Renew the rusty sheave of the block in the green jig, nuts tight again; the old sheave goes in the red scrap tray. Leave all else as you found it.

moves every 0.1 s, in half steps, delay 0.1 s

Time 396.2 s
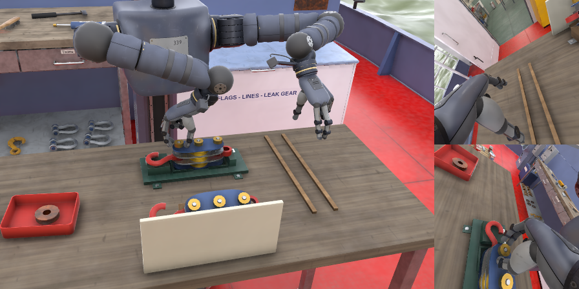C532 R477658501500600500401500512031t515524625i524570626m506570625r490540566l479540559e430586492 L568646509501600498453502588096t516512623i524394624m507394626r490460566l479461560e596603602

R500500500500388500500
R500500500500388500500e482474505
R500500500500388500500
R498498500500388500500
R498500500500388500500
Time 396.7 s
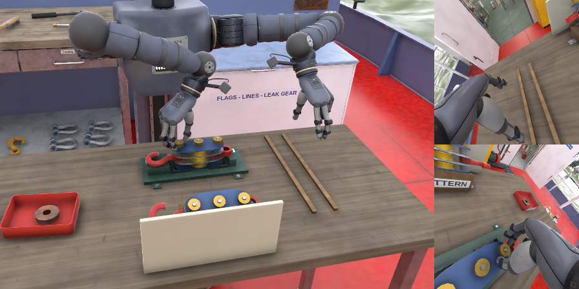C532 R478658501500600500439500420031t515524625i524570626m506570625r490540566l479540559e427580493 L568646509500600498453502588096t516512623i524394624m507394626r490460566l479461560e596603602

R498500500500388500500e420486495
R500500500500390500500
R500498500500390500500
R498500500500388498500
R498500500500390498500e375522511
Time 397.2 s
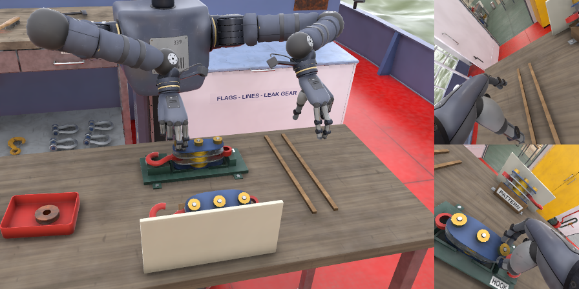C532 R477658501499600500537500407031t515524625i524570626m506570625r490540566l479540559e404579491 L568646509500600498453502588096t516512623i524394624m507394626r490460566l479461560e596603602

R498500500500400498500
R500500498500410500500e429498522
R502500496500428500500
R502498496502462498500
hold
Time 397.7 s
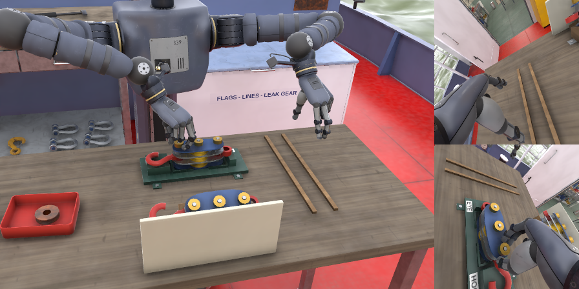C532 R477659501500600499593500462031t515524625i524570626m506570625r490540566l479540559e381581495 L568646509500600498453502588096t516512623i524394624m507394626r490460566l479461560e596603602

hold
R500500500
Rt500506500i500493500m500495500
hold
Rt500506500i500492500m500495500
Rt500501500i500492500m500495500
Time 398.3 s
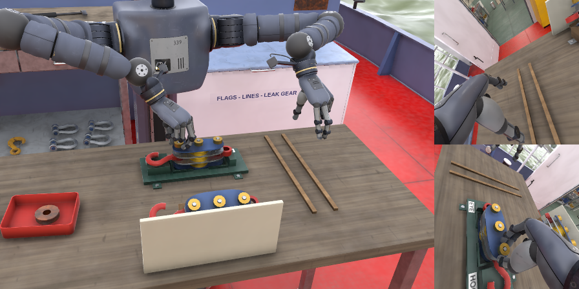C532 R477658501500600500593500463023t515528625i524565626m506566626r490540566l479540559e380581496 L568646509501600498453502588096t516512623i524394624m507394626r490460566l479461560e596603602

Ri499498499m500495500
Rt500502499i499496498m500499499
Rt501509498i499493498m500498499
Rt501514497i499490498m500496498r500500497l500500498
R498500500500512500500t501515496i498490497m500495498
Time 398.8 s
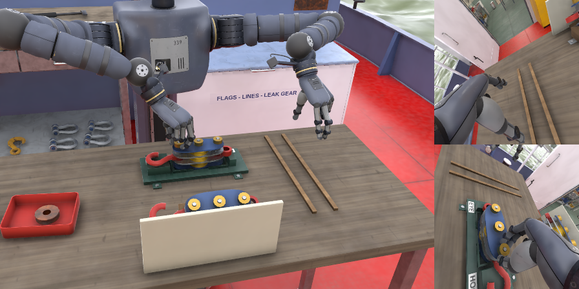C532 R477658501500600501593500463020t515528625i524563626m506563625r490540566l479540559e380581495 L568646509500600498453502588096t516512623i524394624m507394626r490460566l479461560e596603602

R500500500500542500500i498490497m500495498r500500497l501500497
R500500500500572502500r500500497e551490487
R500500500498594502500t503512497l501501498
R500500500498604500500r500500497l500500498
R500500500500608500500l500500498e619478493
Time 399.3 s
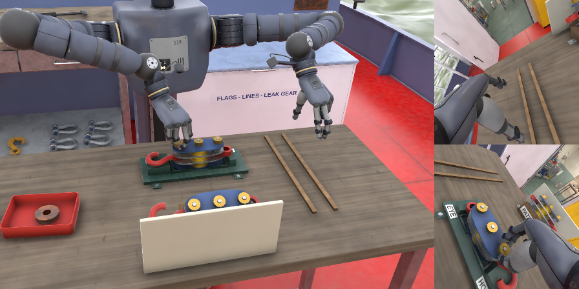C532 R477659501499600500567501425018t514529624i525562626m506563625r490540562l479540556e390580493 L568646509501600498453502588096t516512623i524394624m507394626r490460566l479461560e596603602

R500500500500608500500t503514496r500501497l500500498
R500500500500608500500t504516496i498490497m500494498r500501497l500501498
R500500500500608500500i497489497l500501498e598502508
R500500498500608502500r500501498l500501498
R500500498500608502500
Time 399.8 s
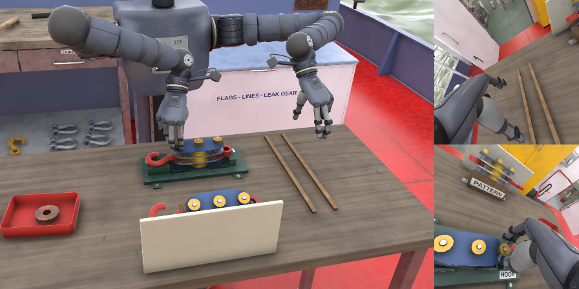C532 R477659501501600500475500403018t514529625i525562626m506562625r490541558l478541552e418577492 L568646509501600498453502588096t516512623i524394624m507394626r490460566l479461560e596603602

R500500500502610500500t504517495i498490497r500501499l500501499
R500500500502610500500e536518502
R500500498502608500500
R500500498500608500500r499502499
R500500498500608500500
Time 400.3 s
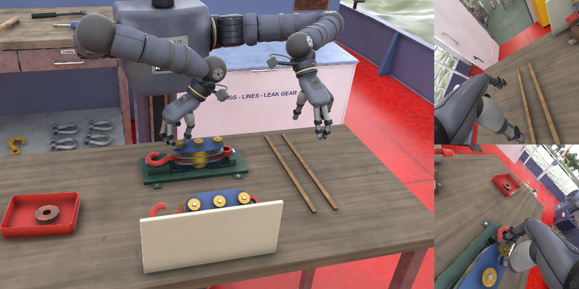C532 R477659501500600500405500468018t514529625i524562627m506562625r490542556l478542551e431582493 L568646509501600498453502588096t516512623i524394624m507394626r490460566l479461560e596603602

R500500498502608498500
R498500498502608498500e471510488
R498500498500610498500
R500500498500610498500
R498500498500610498500
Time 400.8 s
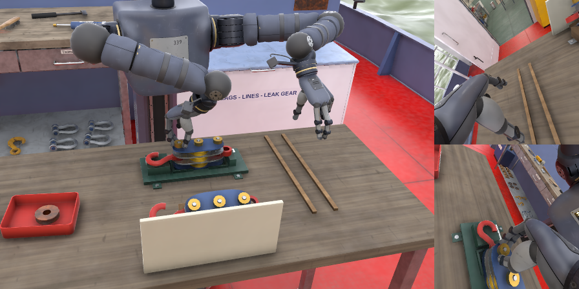C532 R477659501499600499421500561018t514529625i524562627m506562625r489543555l478542551e427586490 L568646509500600498453502588096t516512623i524394624m507394626r490460566l479461560e596603602

R498500498500608498500
R498500498500608498500e418492495
R498500498500610498500t506517495
R498500498500610498500
R498500498500610496500e409472519
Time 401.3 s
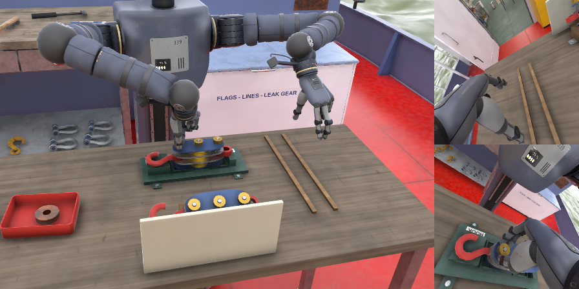C532 R478659501499600499508501600018t514529625i524562627m506562625r489543555l478542551e407585489 L568646509500600498453502588096t516512623i524394624m507394626r490460566l479461560e596603602

R496500498500608498500
R496500498500608498500
R498500500498592498500
R498498500498552496500
R498498500500518498500
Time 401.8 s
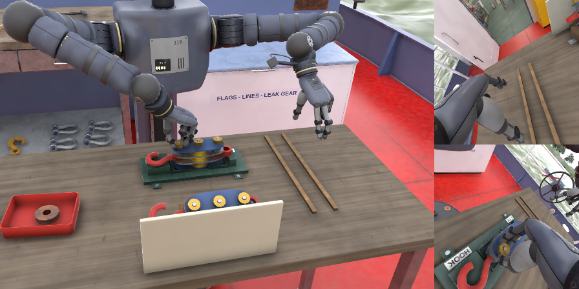C532 R478659501499600500585501552018t515529625i524562627m506562625r489543555l478542551e390575496 L568646509500600498453502588096t516512623i524394624m507394626r490460566l479461560e596603602

hold
hold
R498500500498498498500t502510498i499493498m500497499
R498500500498494498500t500502500i500499500m500499500
R498500500498488500500t500499500i500501500m500501500
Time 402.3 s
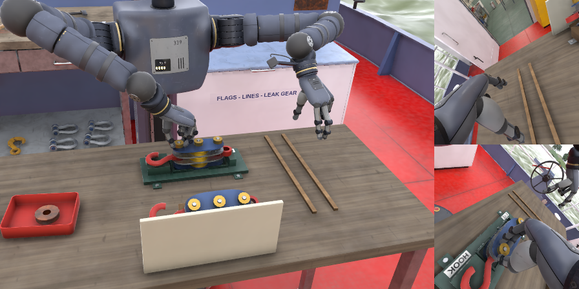C532 R478659501500600501589500546019t515529625i524562627m506562625r489543555l478542551e389573497 L568646509500600498453502588096t516512623i524394624m507394626r490460566l479461560e596603602

R498500500500478500500t500498500i500502500m500503500
R498500500500452500500t500496499i499503499m500504499
R498500498500426500500t500494500i499508499m500506500r500499501l500499501
R500500498500406500500t500497500m500506500l500500503
R502500500500396500500i500504499m500504500r500498506l500499504e578534474
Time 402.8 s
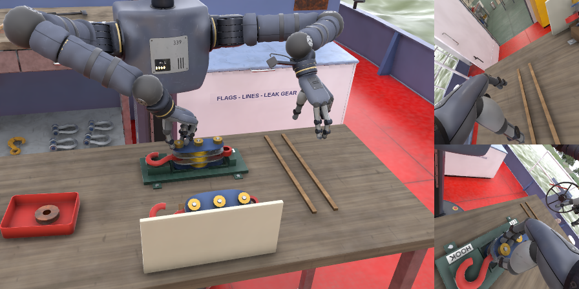C532 R477659501500600500568500574028t515524624i524567626m506567625r489543556l478542551e392580492 L568646509501600498453502588096t516512623i524394624m507394626r490460566l479461560e596603602

R502500500500392500500t500501500i500499500m500501500r500499504l501498506
R500500500500390500500i500498500m500499500r500499507
R498500500500390500500l501500502
R498500500500390502500r500499504l501500502e586502507
R500500502498392502500r500500502
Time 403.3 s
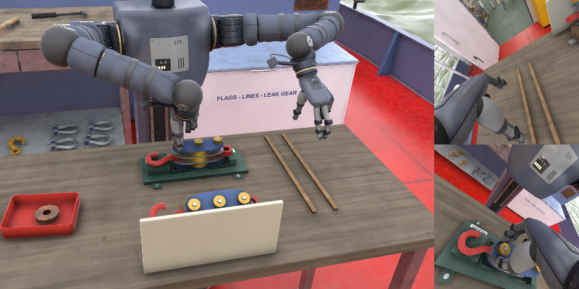C532 R477659501501600500476500597032t515524625i524570626m506570625r490541564l478540558e413588488 L568646509501600498453502588096t516512623i524394624m507394626r490460566l479461560e596603602

R502500502498392500500
R500500500500390500500l500499501
R498500500500390502500e541486514
R498498500498392500500
R500498500498392500500
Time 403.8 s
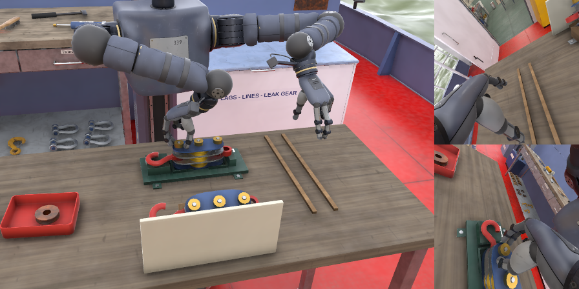C532 R477659501500600501405500531031t515524625i524570626m506570625r490541566l478539560e429586491 L568646509501600498453502588096t516512623i524394624m507394626r490460566l479461560e596603602

R500500500500392500500
R500500500500392500500e490476507
R498500500500392500500
R498500502500390500500
R500500500500390500500
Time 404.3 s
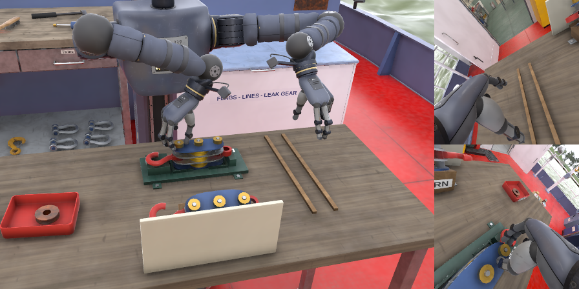C532 R477659501500600500423500436031t515524625i524570626m506570625r490541566l478539560e428581493 L568646509500600498453502588096t516512623i524394624m507394626r490460566l479461560e596603602

R500500500500392500500e434482496
R498500500500392500500
R498500500500392500500
R498500500500392500500e386508497
R498500500500392498500
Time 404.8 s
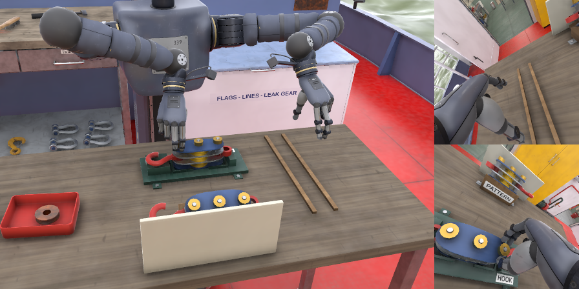C532 R477659501500600500513501401031t515524625i524570626m506570625r490541566l478539560e409578491 L568646509500600498453502588096t516512623i524394624m507394626r490460566l479461560e596603602

R500498500500394498500
R500500498500400498500e401516516
R500500498500414500500e435496520
R500500498500428500500e461486520
R500500498502436500500
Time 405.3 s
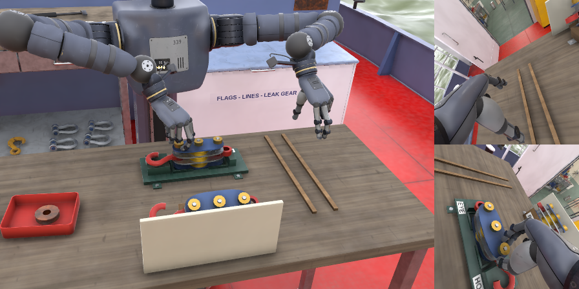C532 R477659501499600500587500451031t515524625i524570626m506570625r490541566l478539560e383581494 L567646509501600498453502588096t516512623i524394624m507394626r490460566l479461560e596603602

R500498496502448498500
R500498496500472498500
hold
R500500500500498500500
hold
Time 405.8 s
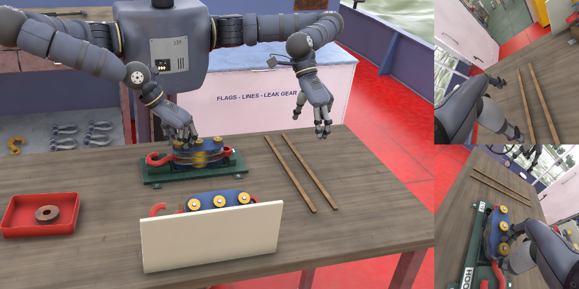C532 R477659501500600500599500486031t515524625i524570626m506570625r490541566l478539560e380580496 L568646509501600498453502588096t516512623i524394624m507394626r490460566l479461560e596603602

hold
R500500500t500506500i500493500m500495500
hold
Rt500506500i500493500m500494500
Rt500505500i500498500m500494500
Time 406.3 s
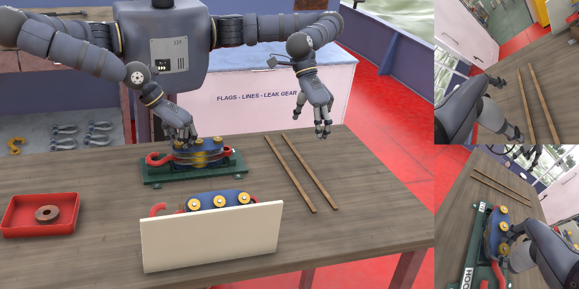C532 R477659501500600500599500486023t515528625i524565626m506566626r490541566l478539560e379580496 L568646509501600498453502588096t516512623i524394624m507394626r490460566l479461560e596603602

Rt500500499i500499499m500494500
Rt501504499i499495499m500498499
Rt501514496i499490497m500495497r500500499l501500498
Rt502522493i498487496m500492495r500500497
R498500502500510500500m500492496l501501497
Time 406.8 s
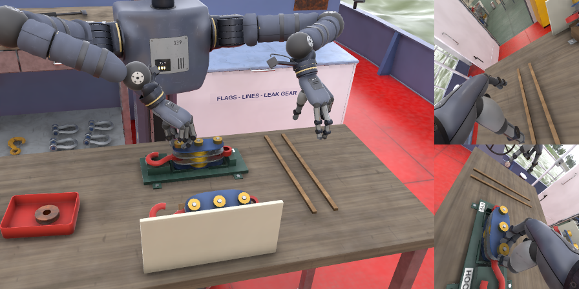C532 R477659501500600500599500486019t515529624i524563626m506562625r490541565l479539559e380580496 L568646509500600498453502588096t516512623i524394624m507394626r490460566l479461560e596603602

R498500502500534500500t502520494r500500497e498520492
R500500502500556502500t503521493i498487496m499491496r500500497l501501497e501542480
R500500500500576500500t505523493i498486496m499489496e520550473
R500500500498592500500t506526491i497485495m499488495r500500497l500500498
R500500500498602500500i497485495l500500498
